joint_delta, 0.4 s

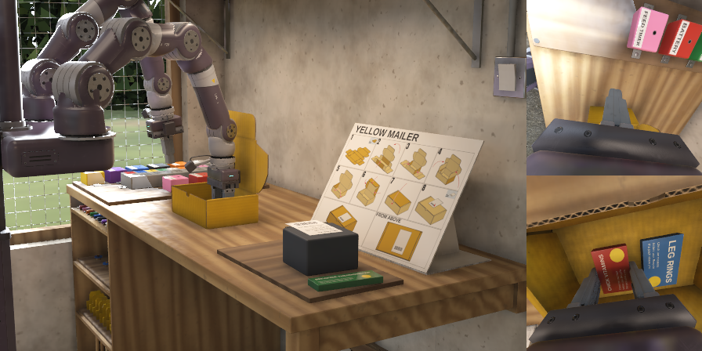R joints -21 51 29 75 0 25 22, 468 -29 868, 1 0 -100, 0 100 0, 51. L joints 7 38 -1 126 0 7 -97, 423 236 981, 15 2 -99, 99 0 15, 0. Torso joints 802. Base. Camera -375 -1799 1316, 47 86 -17, 88 -48 0

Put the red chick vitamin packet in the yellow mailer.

R501499501501500500499513
